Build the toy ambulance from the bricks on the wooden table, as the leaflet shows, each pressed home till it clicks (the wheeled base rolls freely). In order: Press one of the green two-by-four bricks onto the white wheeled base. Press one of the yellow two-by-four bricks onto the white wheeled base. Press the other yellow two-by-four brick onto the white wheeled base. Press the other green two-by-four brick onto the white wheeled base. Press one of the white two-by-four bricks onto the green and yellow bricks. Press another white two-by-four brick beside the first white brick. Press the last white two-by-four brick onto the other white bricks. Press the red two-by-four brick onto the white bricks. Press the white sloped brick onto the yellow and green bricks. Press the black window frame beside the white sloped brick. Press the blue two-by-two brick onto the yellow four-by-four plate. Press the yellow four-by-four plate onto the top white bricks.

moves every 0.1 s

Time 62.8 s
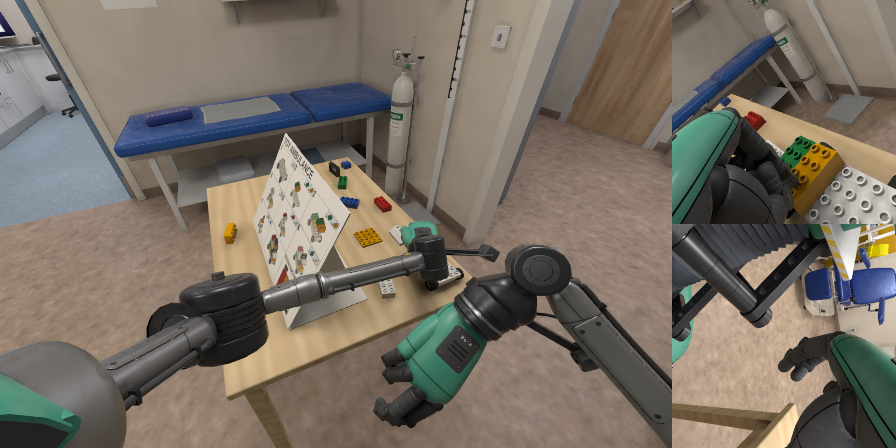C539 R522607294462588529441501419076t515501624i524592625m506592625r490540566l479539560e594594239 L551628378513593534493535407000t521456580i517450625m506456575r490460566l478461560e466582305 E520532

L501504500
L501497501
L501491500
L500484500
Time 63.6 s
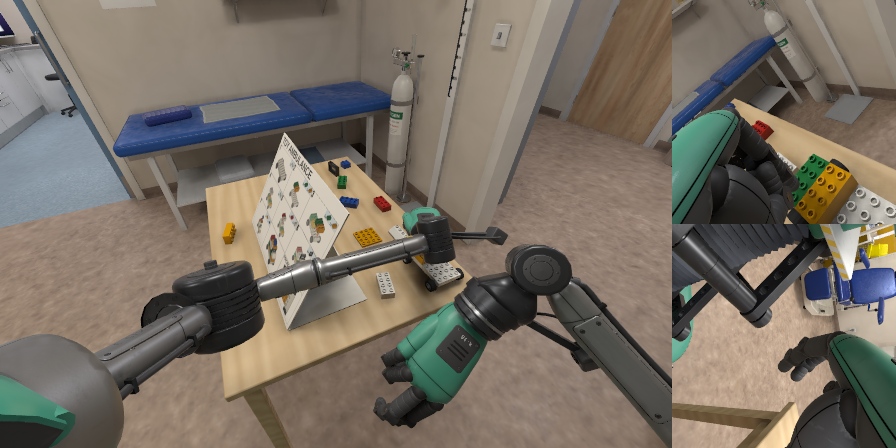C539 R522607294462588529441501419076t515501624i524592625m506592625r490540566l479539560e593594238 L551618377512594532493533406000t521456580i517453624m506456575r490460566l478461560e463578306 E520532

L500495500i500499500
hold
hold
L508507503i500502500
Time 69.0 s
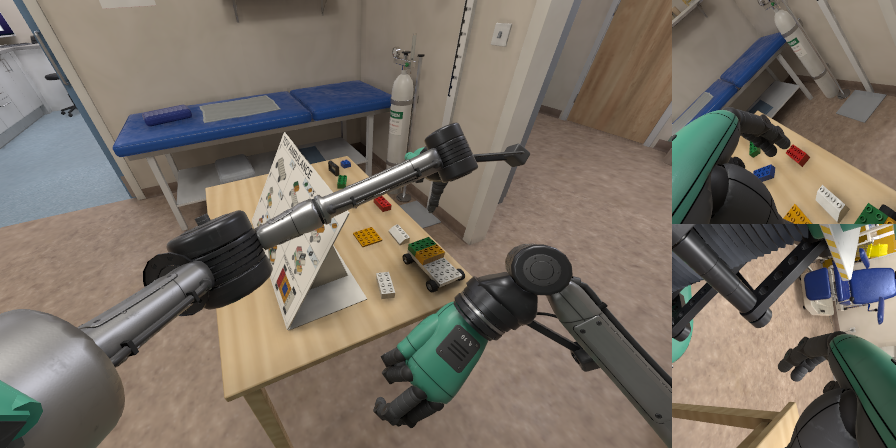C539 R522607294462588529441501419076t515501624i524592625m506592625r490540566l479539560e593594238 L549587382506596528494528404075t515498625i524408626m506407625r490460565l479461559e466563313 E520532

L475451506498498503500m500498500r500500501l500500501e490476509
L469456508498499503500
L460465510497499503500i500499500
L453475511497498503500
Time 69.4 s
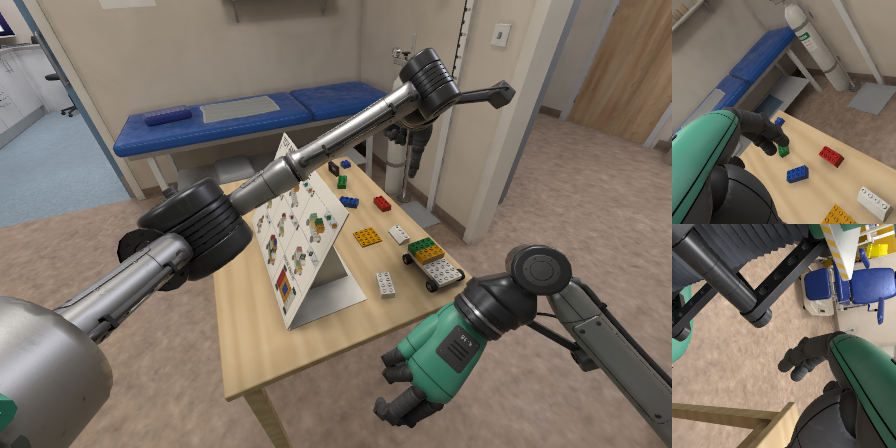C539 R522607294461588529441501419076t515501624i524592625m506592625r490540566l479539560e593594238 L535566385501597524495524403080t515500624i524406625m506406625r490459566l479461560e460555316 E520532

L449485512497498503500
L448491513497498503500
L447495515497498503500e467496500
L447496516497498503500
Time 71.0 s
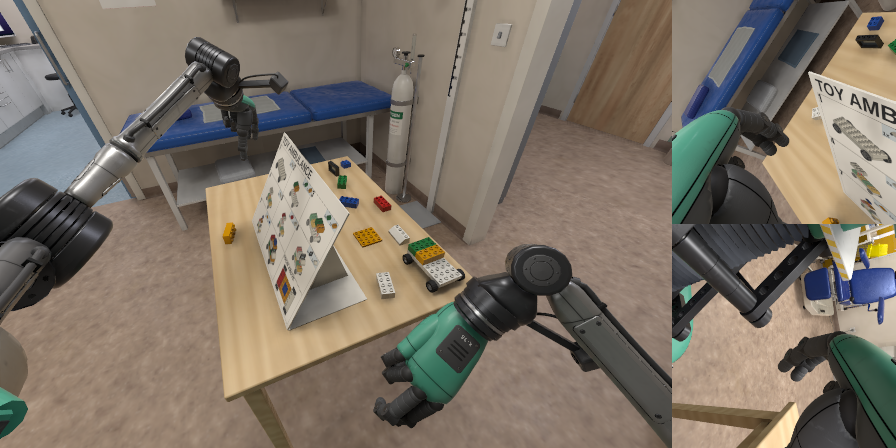C539 R522607294462588529441501419076t515501624i524592625m506592625r490540566l479539560e593594238 L446570411484598507504508400080t515500624i524406625m506406625r490459566l479461560e420552310 E520532

L455531505498498503500
L457534505498498503500
L462538505498498503500
L468542504497498502500
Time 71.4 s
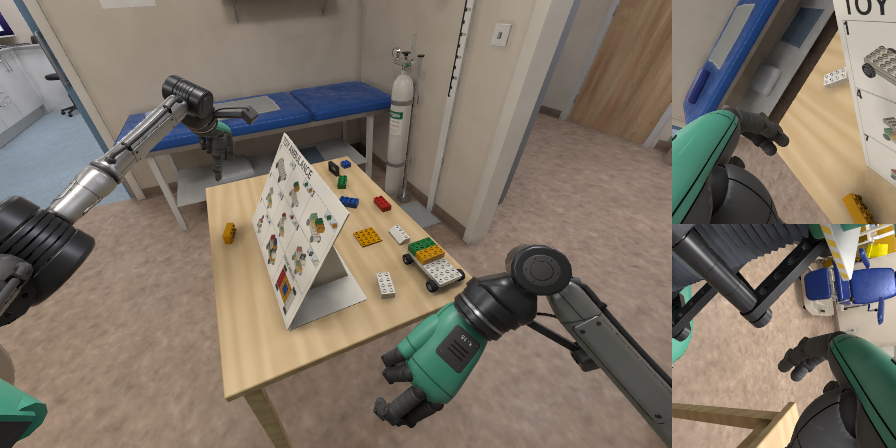C539 R522607294462588529441501419076t515501624i524592625m506592625r490540566l479539560e594594238 L427585413480598503506505400080t515500624i524406625m506406625r490459566l479461560e415555307 E520532

L477543502497499502500
L484541501498499502500
L490536500499498502500
L494531500499498502500e503506500
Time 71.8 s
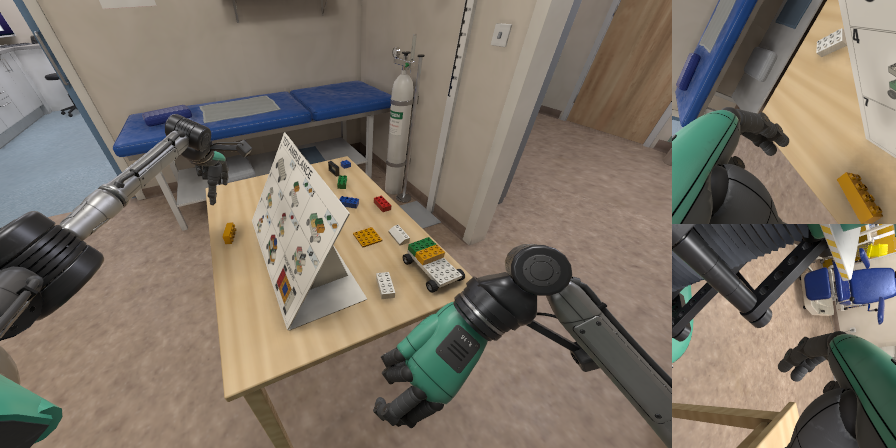C539 R522607294462588529441501419076t515501624i524592625m506592625r490540566l479539560e594594238 L419603413477597499508501400080t515500624i524406625m506406625r490459566l479461560e416560306 E520532

L496525500e503503501
L497518500499500501500
L499509500
L501503500500500500500
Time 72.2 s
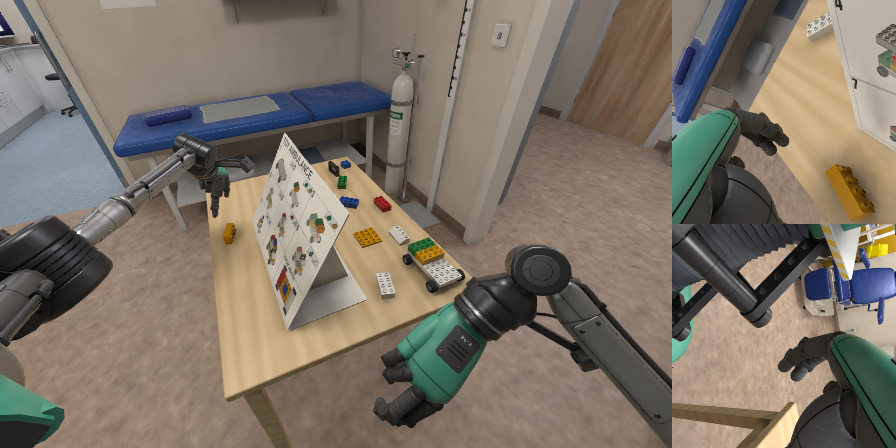C539 R522607294462588529441501419076t515501624i524592625m506592625r490540566l479539560e594594238 L418611413476597498509500400080t515500624i524406625m506406625r490459566l479461560e418561307 E520532

L500499500
hold
hold
hold
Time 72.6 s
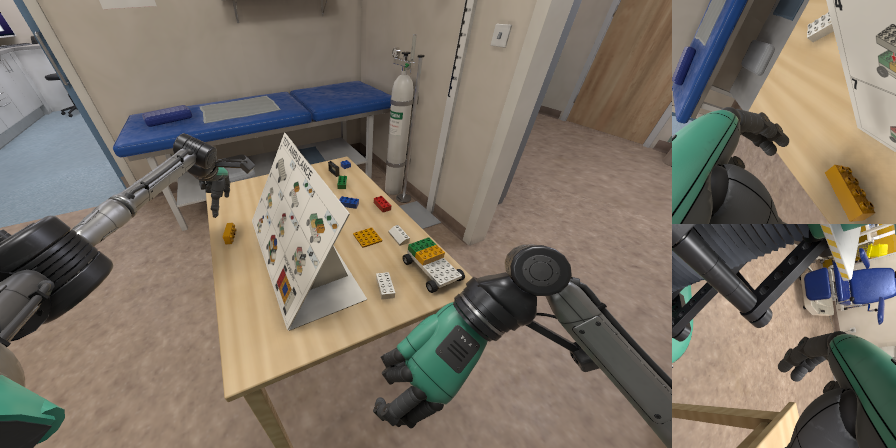C539 R522607294462588529441501419076t515501624i524592625m506592625r490540566l479539560e593594238 L418611414476597498509500400080t515500624i524406625m506406625r490459566l479461560e418561307 E520532

R500503500 L500503500e501507500
R500510500e504509502 L501511500e503520500
R500519500499500500500e506517503 L501521500499500500500e503533501
R500524500e507522504 L500527500e502539501
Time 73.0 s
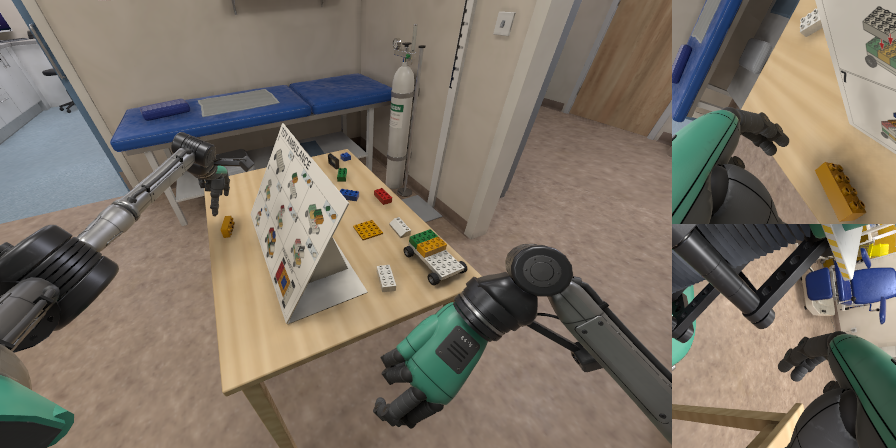C540 R521607292462588528441500419076t515501624i524592625m506592625r490540566l479539560e594592237 L417612411476597497509499400080t515500624i524406625m506406625r490459566l479461560e418563305 E520532

R500525501e506524504 L500526500e501539500
R500521501e506523504 L500520500e501536500
R500514499e506521507 L500512500e500533501
R500504499501500500500e506512506 L500502500501500500500e501523501
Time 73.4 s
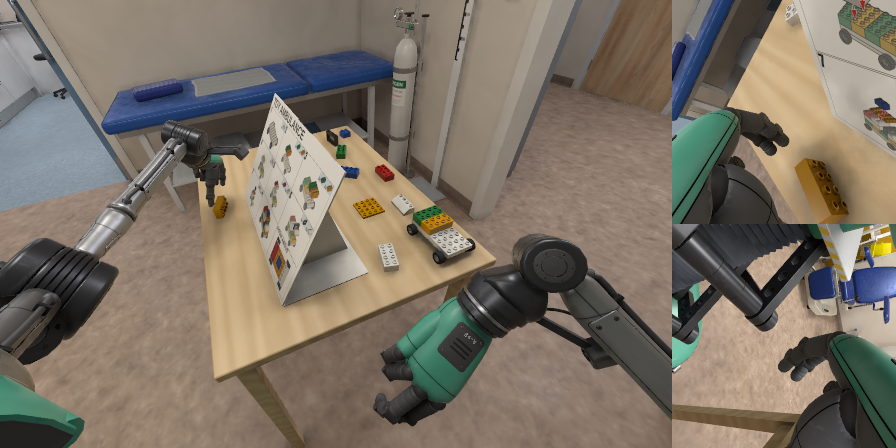C543 R519604287462588528441500419076t515501624i524592625m506592625r490540566l479539560e595591234 L414609406476597497509499400080t515500624i524406625m506406625r490459566l479461560e416567299 E520532

Re503502503 L500497500e502509500
hold
hold
hold
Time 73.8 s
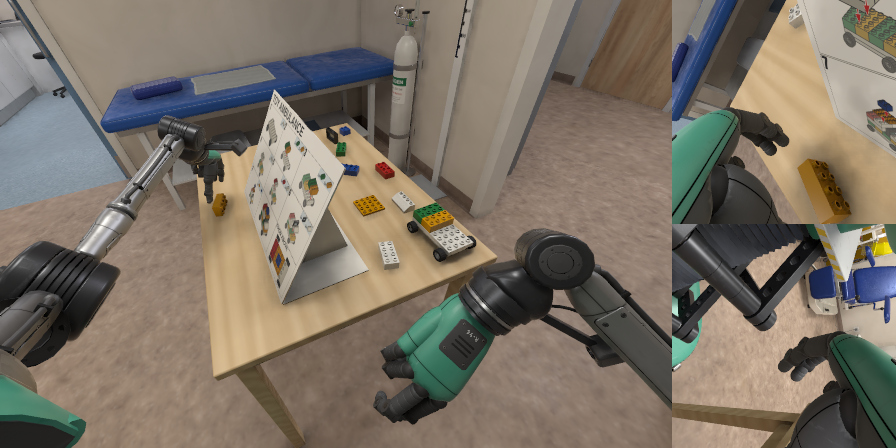C543 R519603287462588529441501419076t515501624i524592625m506592625r490540566l479539560e596591235 L415607406476597498509500400080t515500624i524406625m506406625r490459566l479461560e417570300 E520532

L499511500
L498520499
L498524498500499500500
L499522499500499500500t500497500i500504500m500503500
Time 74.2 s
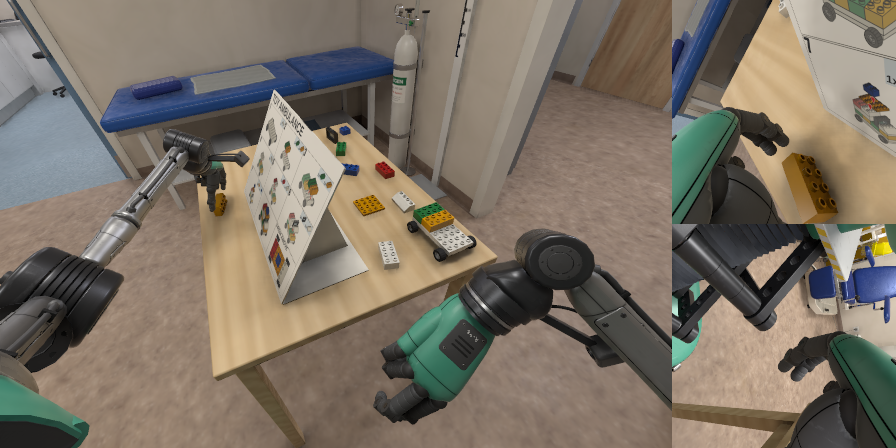C543 R519604287462588529441501419076t515501624i524592625m506592625r490540566l479539560e596591235 L414615405476597498510500401080t515500624i524406625m506406625r490459566l479461560e417571298 E520532

L500518500t500495500i500506500m500505500
L500513500i500506500m500505500
L500507500t500495500i500506500m500505500
L500502499t500495500i500506500m500505500
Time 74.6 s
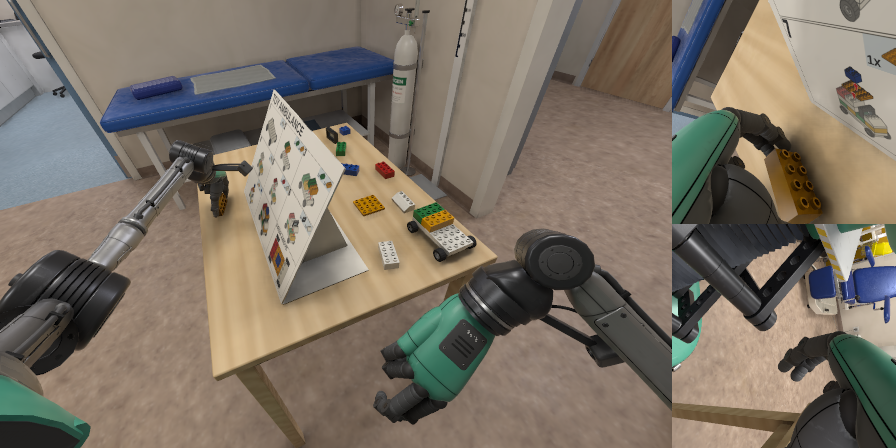C543 R519604287461588529441501419076t515501624i524592625m506592625r490540566l479539560e596591235 L414620405476597497510500401067t515495624i524414625m506412625r490459566l479461560e418573298 E520532

Li500506500m500505500
Lt500496500i500506500m500505500
Lt500501500i500501500m500505500
Lm500505500
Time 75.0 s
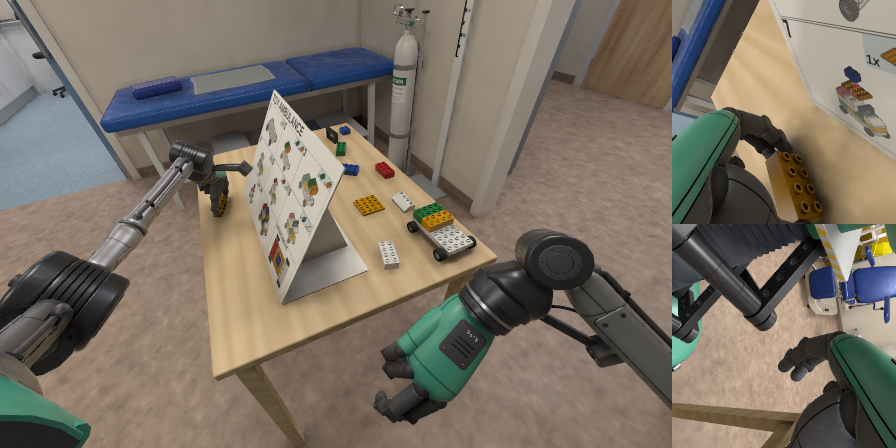C543 R519604287461588529441501419076t515501624i524592625m506592625r490540566l479539560e595591235 L414620405476597497510500401062t515494624i524417625m506417625r490459566l479461560e418573298 E520532

Lt500495500i500503500m500502500
Lt501481499i499508500m500505499r500500497l500500498
L500499500t501470497i499513499m500510498
L500494499500504500500t502469495i499515498m500513497r500500497l501500497
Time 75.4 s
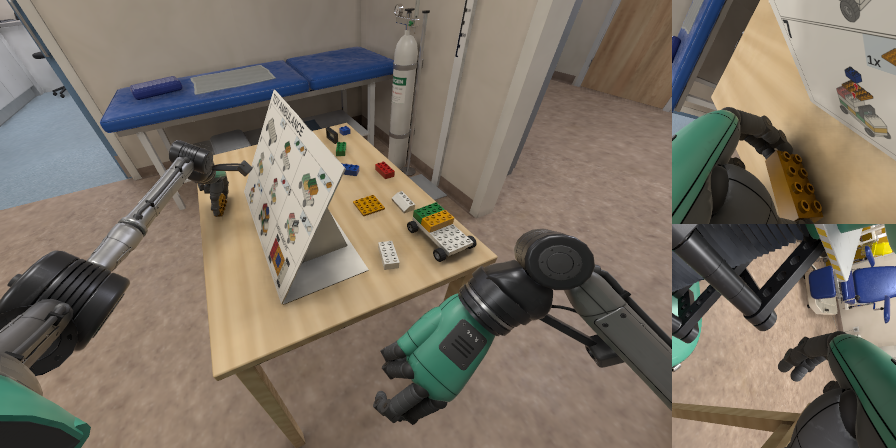C543 R519604287461588529441501419076t515501624i524592625m506592625r490540566l479539560e595591235 L414620405476597497510500400058t515491625i524418625m506417625r490459564l479461558e418573298 E520532

L501488496500508500500t502470495i499517498m500515497r500500497l501499497
L501487493500513500500r500500497
L503491491500517500500r500500497l500500498
L503494489500519500500r500500497l500500498
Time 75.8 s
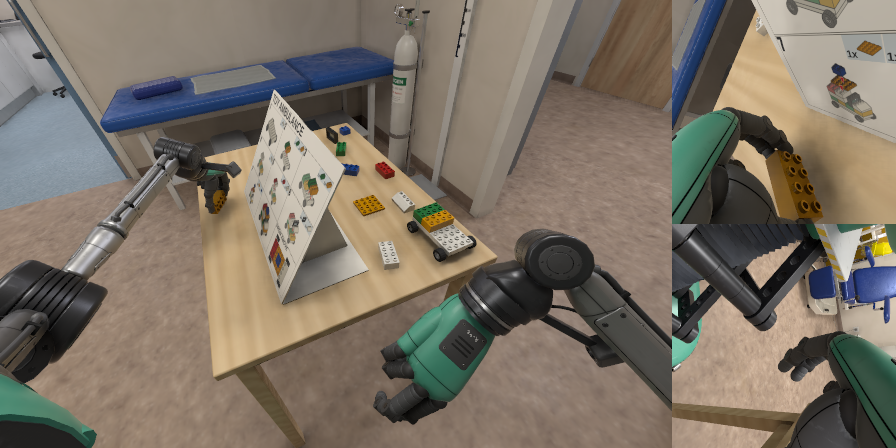C543 R519604287461588529441501419076t515501624i524592625m506592625r490540566l479539560e595591235 L415615403475597502492500400058t515491625i524418625m506418625r490459561l479460555e413573295 E520532

L503496488500519499500
L503497487500519499500t502470495r500499497l500499498
L504498487499519499500
L504500487499519500500
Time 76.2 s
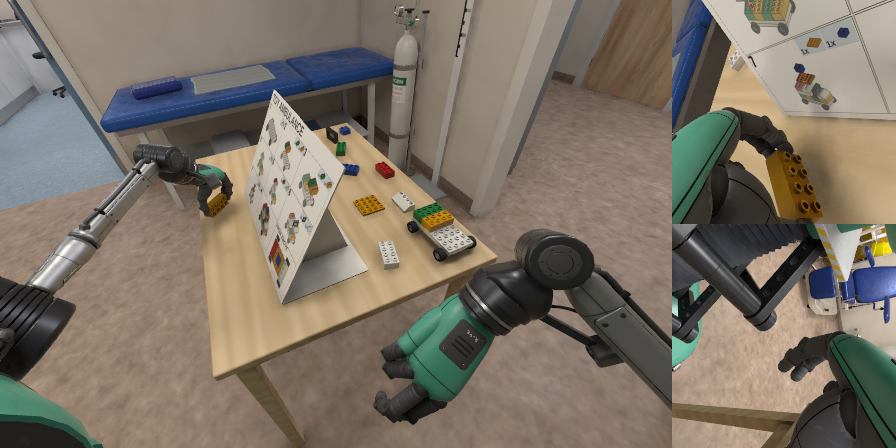C543 R519604287461588529441501419076t515501624i524592625m506592625r490540566l479539560e596591235 L416614397477597509462500408058t515491625i524418625m506418625r490459558l479459553e406573289 E520532

L503500487500518500500r499499498l500499498
L503501487500518499500
L503500487500519499500
L504501487500519499500
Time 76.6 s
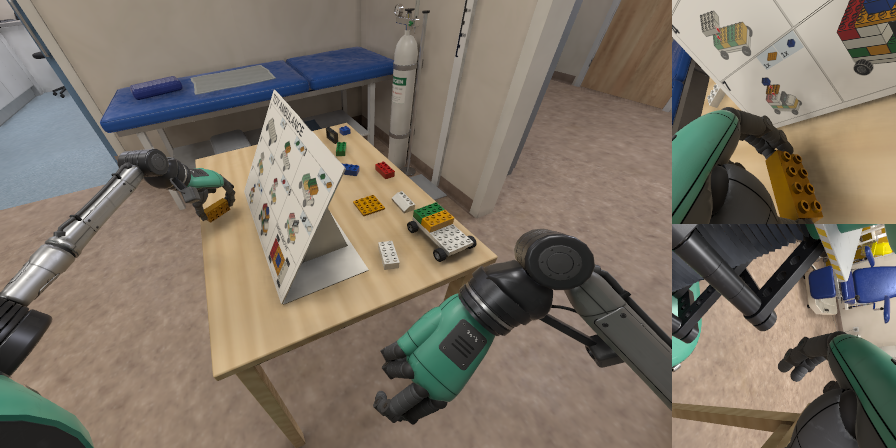C543 R519604287461588529441501419076t515501624i524592625m506592625r490540566l479539560e596591235 L418614392481597515438500422058t515491625i524418625m506418625r490458556l478458551e401572285 E520532

L503501487500519500500
L503502487499519500500
L503502488499519499500
L503502488500519499500
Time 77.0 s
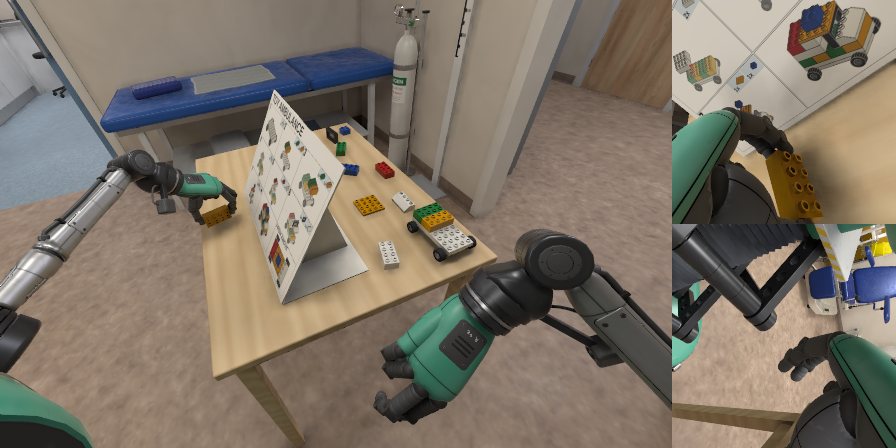C543 R519604287461588529441501419076t515501624i524592625m506592625r490540566l479539560e595591235 L420615387486597520419500442058t515491625i524418625m506418625r490458556l478458551e400572283 E520532

L503502488500519500500
L503502488500518500500
L503502489500516500500
L502502493500510500500
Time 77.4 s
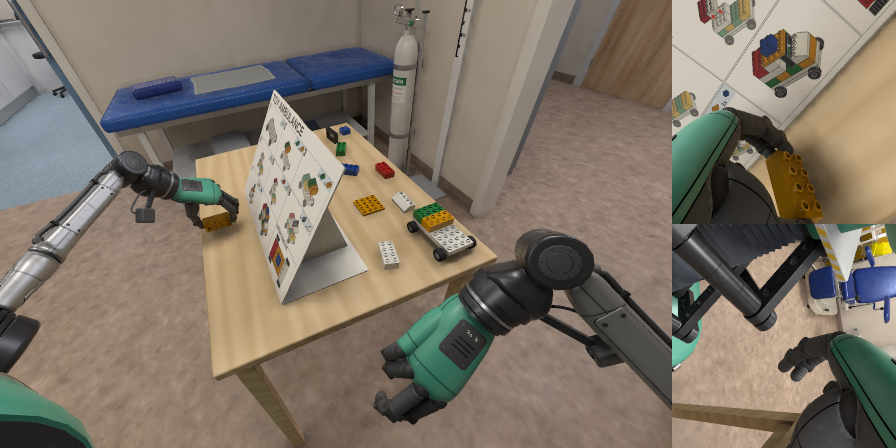C543 R519604287461588529441501419076t515501624i524592625m506592625r490540566l479539560e595591235 L421616383491597523407500464058t515491625i524418625m506418625r490458556l478458551e399572283 E520532

hold
hold
L501503500498499499500
L502507500497498499500
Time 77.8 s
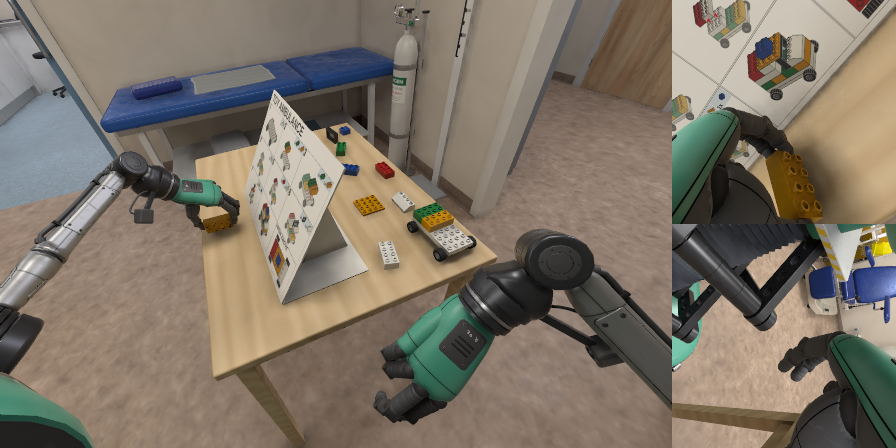C543 R519604287461588529441501419076t515501624i524592625m506592625r490540566l479539560e595591235 L421617382492597521407500464058t515491625i524418625m506418625r490458556l478458551e400572284 E520532

L501508500
L500505501
L500503500
L500502500t502477497i499512499m499511498r500499500
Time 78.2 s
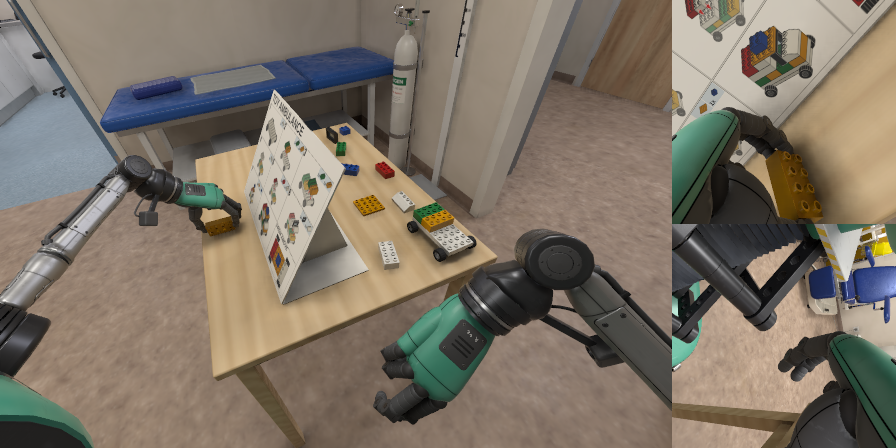C543 R519604287461588529441501419076t515501624i524592625m506592625r490540566l479539560e596591235 L422619383492598520407500464058t515491625i524418625m506418625r490458556l478458551e401573284 E520532

Lt501492500i500504500m500504500
Lt500501500i500499500m500499500r500501500
Lt500501500i500499500r500501500
Lt500501500i500498500m500498500
Lt500502500i500498500m500498500
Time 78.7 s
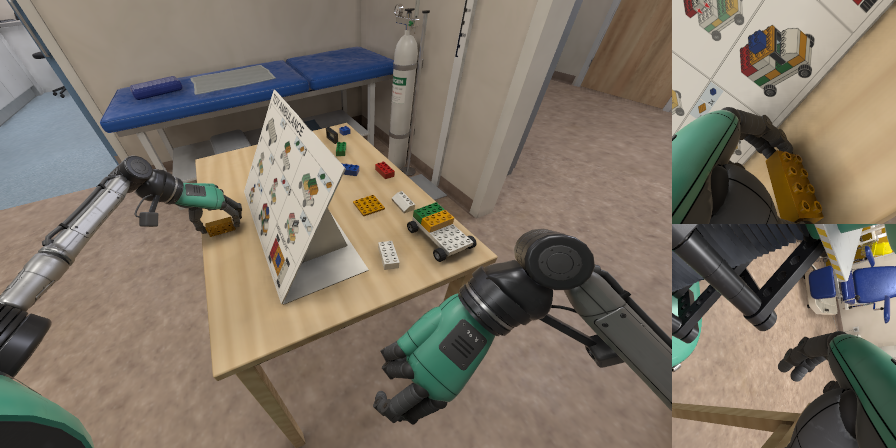C543 R519604287461588529441501419076t515501624i524592625m506592625r490540566l479539560e595591235 L422620383492598520407500463062t515493625i524416625m506416626r490458556l478458551e401573284 E520532

Lt500505500i500494500m500494500r500500501l500501501
Lt500508500i500490500m500490500r500501504
Lt500506500l501502505
Lr500501507l501501504
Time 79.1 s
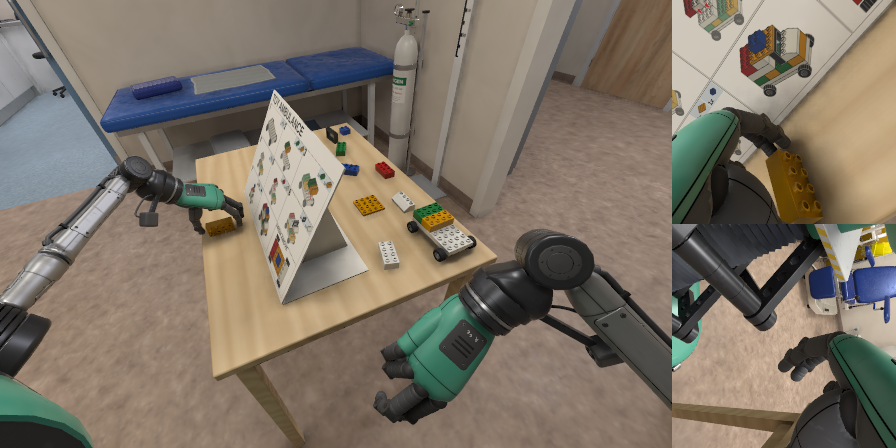C543 R519604287461588529441501419076t515501624i524592625m506592625r490540566l479539560e595591235 L422620383492598520407500463076t515499625i524408626m506408626r490459558l478459552e401573284 E520532

Ll501502504
Lr500500504l500500504
Lr500500502l500500504
Lt500499500r500500502l500500502
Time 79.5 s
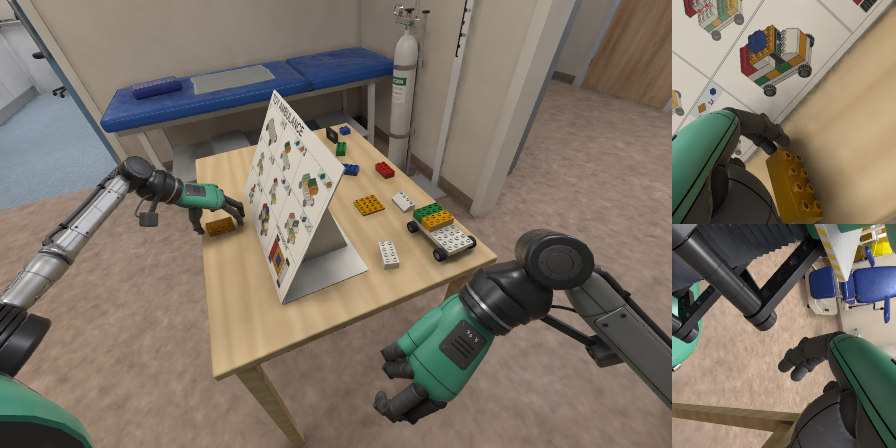C543 R519604287461588529441501419076t515501624i524592625m506592625r490540566l479539560e595591235 L422620383492598520407500463081t515501625i524406626m506406626r490460564l479461558e401573284 E520532

L500500499501500500500l500500501
L500500498506500503500
L500499497512500505500
L500499496516500506500
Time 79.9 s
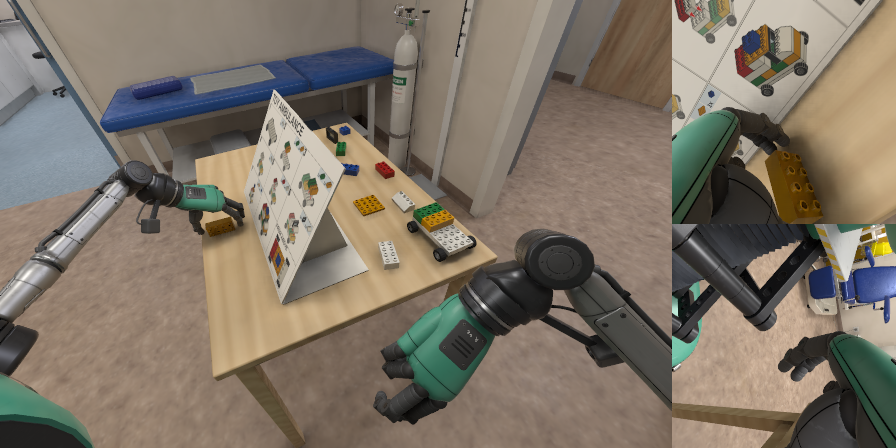C543 R519604287461588529441501419076t515501624i524592625m506592625r490540566l479539560e595591234 L422620382489596526407499463080t515500625i524406626m506406626r490460566l478461559e398573280 E520532

L501499496517500506500
L501500496516500506500e485499476
L501500496516501506500e488499478
L501500497516501506500
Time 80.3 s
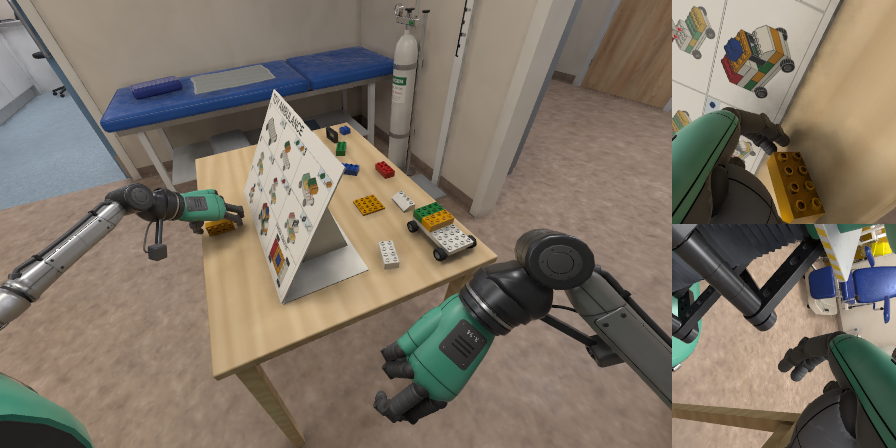C543 R519604287461588529441501419076t515501624i524592625m506592625r490540566l479539560e595591235 L422619381480584551407500464080t515500625i524406626m506406626r490460566l478461559e392573269 E520532

L500500497516501506500
R500500499 L500501497516500506500
L501500497516500506500
L501500497516501506500
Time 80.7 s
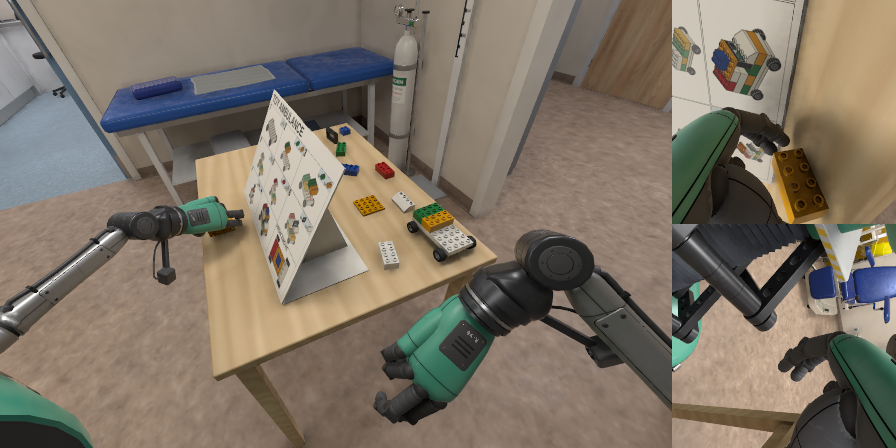C543 R519604287461588529441501419076t515501624i524592625m506592625r490540566l479539560e596591234 L422619381473567569407500464080t515500625i524406626m506406626r490460566l478461559e390577261 E520532

L500500497515501505500
L500500498510500503500
hold
hold
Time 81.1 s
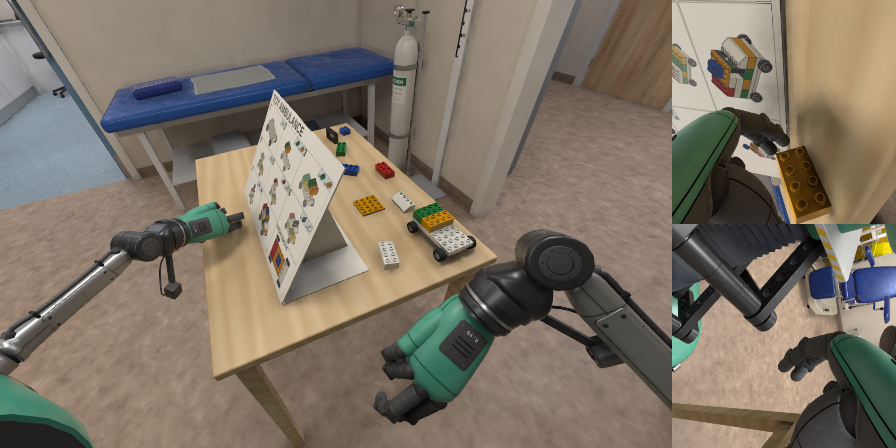C543 R519604287461588529441501419076t515501624i524592625m506592625r490540566l479539560e596591235 L422618381471555578406500465080t515500625i524406626m506406626r490460566l478461559e391580256 E520532

hold
L500503500500500501500
L501505500501500501500t500498500i499502500m500502500
L501505500t500496500i499504500m500504500
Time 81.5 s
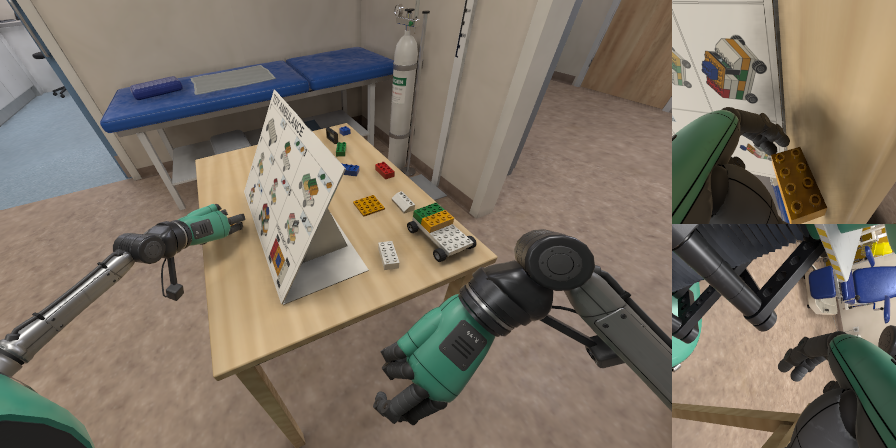C543 R519604287461588529441501419076t515501624i524592625m506592625r490540566l479539560e596591234 L422619381470554579406500465078t515499625i524407626m506406626r490460566l478461559e392580256 E520532

L500503500i500504500m500504500
L500501500t500496500i500504500m500505500
Lt500496500i500504500m500505500
Li500504500m500505500
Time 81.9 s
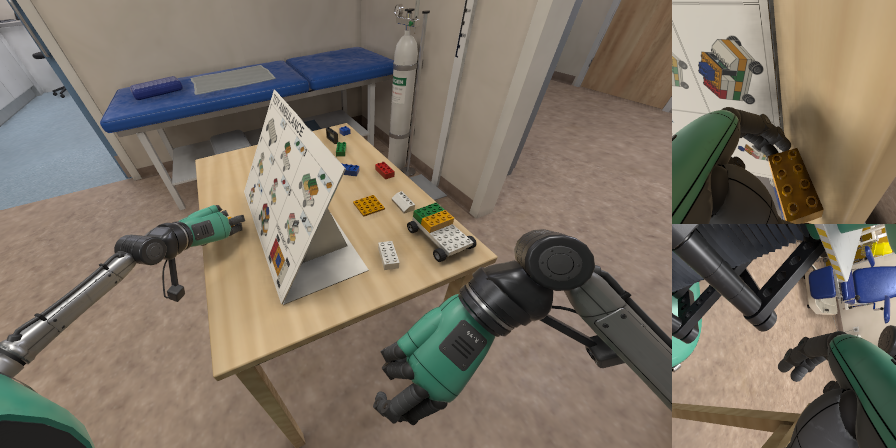C543 R519604287461588529441501419076t515501624i524592625m506592625r490540566l479539560e596591234 L422620381470554579406500465069t515495625i524411625m506412626r490460566l478461559e392581256 E520532

Lt500496500i500505500m500505500
L500500500i500505500m500505500
Lt500496500i500505500m500505500
Lt500501500i500500499m500501500
Lt500490500i500504500m500505499r500500499l501500499
Lt501478498i499509500m500509498r500500497l501500497
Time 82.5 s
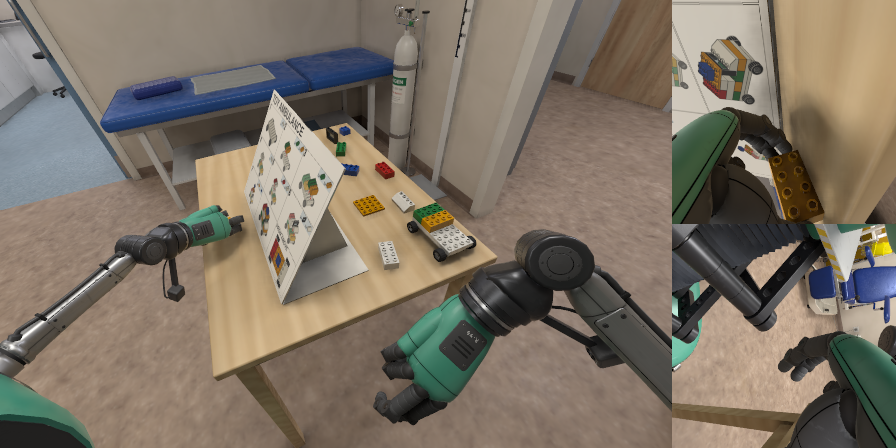C543 R519604287461588529441501419076t515501624i524592625m506592625r490540566l479539560e596591234 L422620381470554579406500465061t515493625i524416625m506417626r490460566l478461559e392581256 E520532

L500497500t502469495i499514499m500514496
L500493500r500500497
L500487500t502470495i499516498m500516496r500500497l501499498
L500483500l501499498
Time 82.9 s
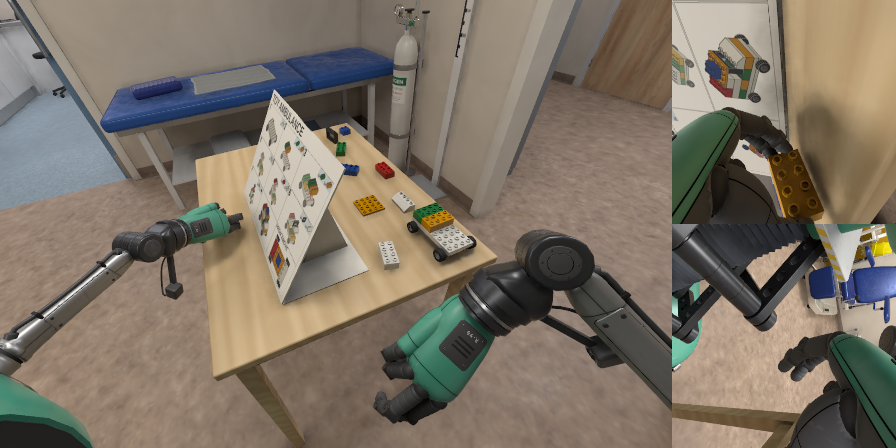C543 R519604287461588529441501419076t515501624i524592625m506592625r490540566l479539560e596591234 L422617381470554579406500465058t516490625i524417625m507417625r490460562l479461556e391580256 E520532

L500482500m499516497r500500497l501499498
L500484499r500500497l500500498
L500490500
Lr500499497l500500498
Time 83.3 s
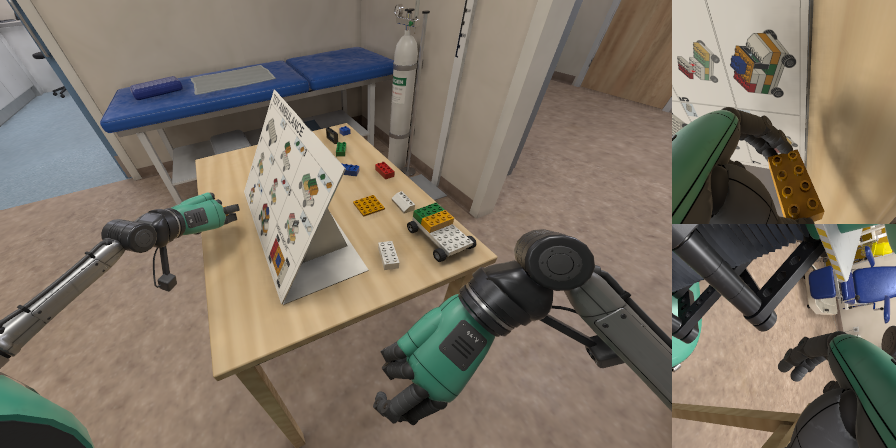C543 R519604287461588529441501419076t515501624i524592625m506592625r490540566l479539560e596591235 L422611381470554579406500465058t516490625i524418625m506418625r490460559l479460553e390578256 E520532

L500499500
hold
R501499499 L500498499r499499499l500499499
R506494497500501500500 L498494493
R513488495500503500500 L495488487500499500500
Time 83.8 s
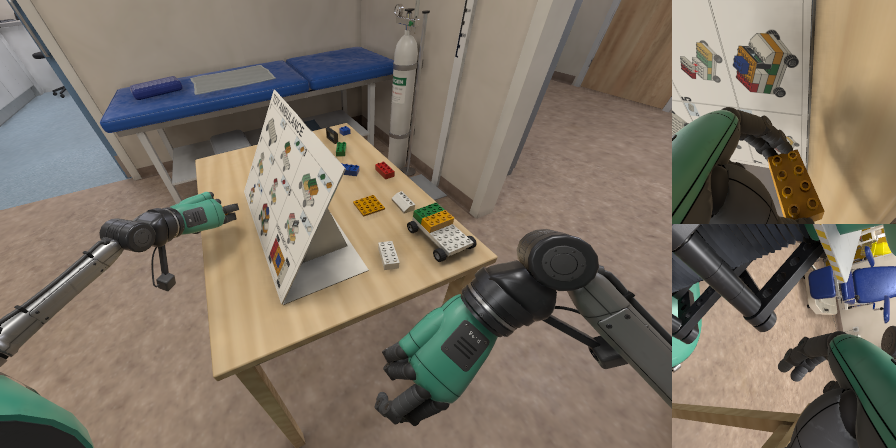C543 R520603286462588529441501420076t515501624i524592625m506592625r490540566l479539560e596591234 L422610380470554579406500465058t516490625i524418625m506418625r490459557l478459552e390578255 E520532

R519483493500504500500 L493483481r500498499l500499499
R521481492500504500500 L493481479500498500500
R520482492500504500500 L493482480500498500500e500504479
R517485494500503500500 L493484483500498500500
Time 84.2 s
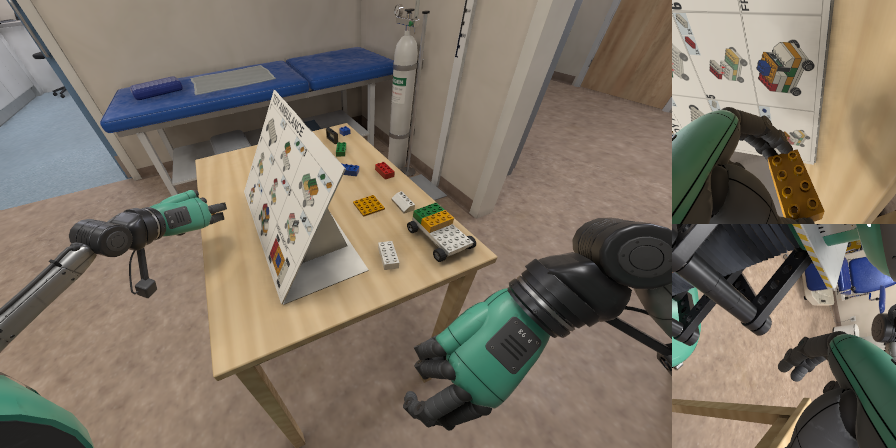C543 R528595283463587532436501423076t515501624i524592625m506592625r490540566l479539560e602588230 L419603372469554578407500463058t516490625i524418625m506418625r490457556l478458551e389578246 E520532

R514487495500502500500 L494487486
R511490496500502500500 L496490489
R506495498 L498494494500499501500
hold
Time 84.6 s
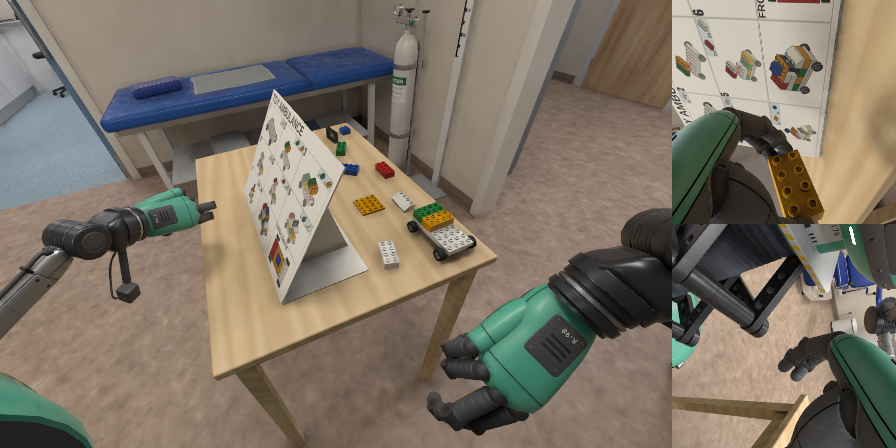C543 R533591282464587533434501425076t515501624i524592625m506592625r490540566l479539560e605586227 L417598367468554578408499462058t516490625i524418625m506418625r490457556l478458551e389578241 E520532

R500499500
hold
hold
hold
R500500500 B500499501
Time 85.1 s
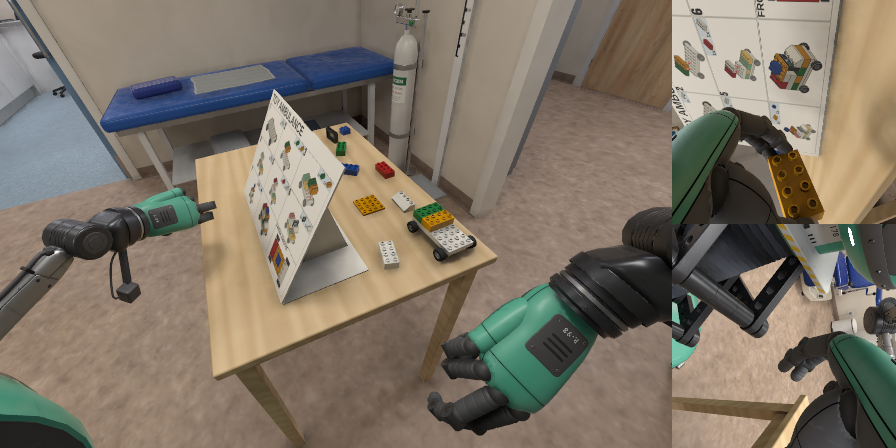C543 R533591282464587533434501425076t515501624i524592625m506592625r490540566l479539560e605586227 L417598367467554577408499461058t516490625i524418625m506418625r490457556l478458551e389579241 E520532

B500497503
B501493507
B502489511
B502485515
